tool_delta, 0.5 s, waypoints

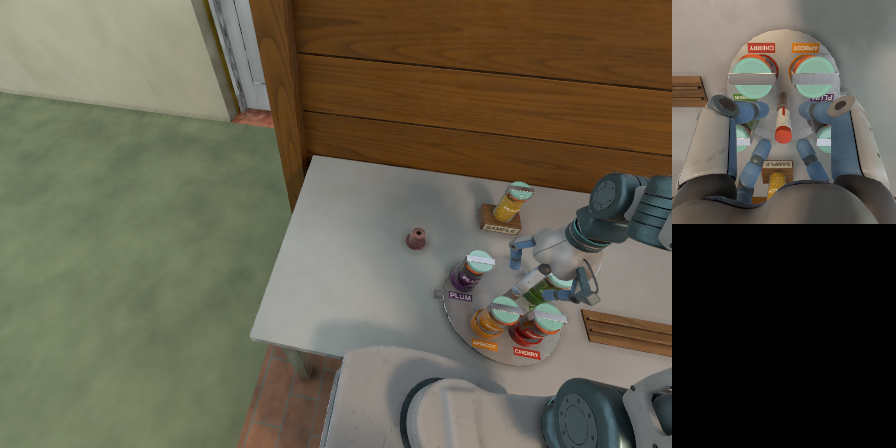R 416 593 272, 0 100 0, -55 0 83, 60, tips 0 -40 157, 39 0 157, 0 39 157, -39 0 157. Base. Camera 756, 0 82 57, 100 0 0

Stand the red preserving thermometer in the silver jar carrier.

R516485417500500500501t500500500i501500500m500500500r499500500 B500500500
